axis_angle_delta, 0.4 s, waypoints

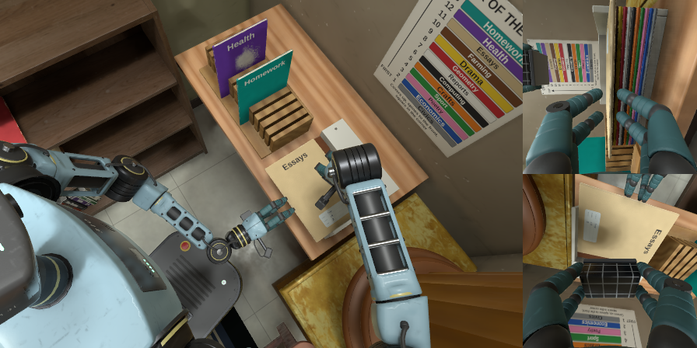R 547 -207 1034, 27 0 -96, 1 100 0, 67, tips 19 -41 132, 19 42 132, -19 42 132, -19 -41 132. L 446 -144 856, 96 -28 -7, -7 1 -100, 18, tips 19 17 130, 19 -17 131, -19 -17 131, -19 17 131. Base. Camera 246 -188 1724, 25 18 -95, 65 -76 3

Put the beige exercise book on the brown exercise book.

right position: 0.0 0.0 0.0; gripper: 5.2; thumb: 0.0 1.8 -0.2; index: -0.1 -3.1 -0.6; middle: 0.1 -3.2 -0.6; ring: 0.1 3.1 -0.6
left position: 2.2 -0.8 1.7; rotation: -0.04 -0.07 -1.00 1.2; gripper: 1.8; thumb: 0.0 0.0 0.0; index: 0.0 0.0 0.0; middle: 0.0 -0.1 0.0; ring: 0.0 0.0 0.0
base: 0.0 0.0 0.0
